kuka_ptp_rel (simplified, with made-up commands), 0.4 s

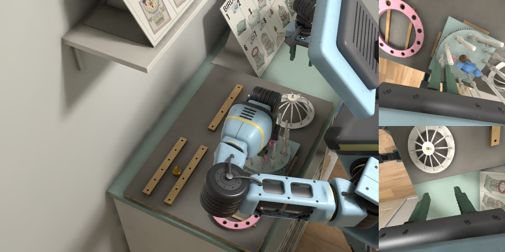R joints 134 58 -89 124 103 -96 -24, 416 -252 978, 0 0 -100, 100 1 0, 52. L joints 136 34 -98 124 102 -84 98, 391 108 936, 0 0 -100, 16 -99 0, 7. Torso joints 365. Base. Camera 41 997 2196, 35 -53 -77, -87 -49 -6

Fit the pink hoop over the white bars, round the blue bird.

L: PTP_REL {A1 0.33, A2 0.01, A3 0.43, A4 -0.25, A5 0.56, A6 -0.40, A7 -0.23}
L: GRIP(17.0)
